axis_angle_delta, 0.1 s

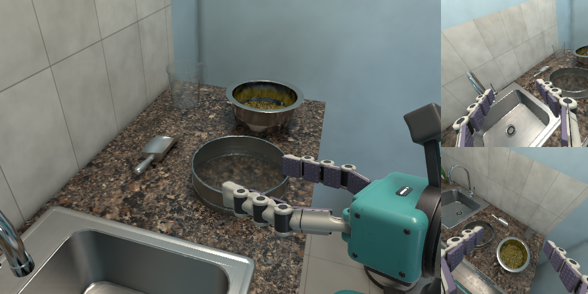R 442 -258 540, 81 28 -52, 38 -92 9, 116. L 498 435 361, 86 -43 -26, -48 -87 -15, 87. Camera 462 721 599, 24 -79 -57, -95 -30 1

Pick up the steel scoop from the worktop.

right position: 0.4 -0.4 2.7; rotation: 0.47 -0.87 0.12 0.4
left position: 4.2 -5.2 -2.5; rotation: 0.96 0.24 -0.16 9.6; gripper: 8.2
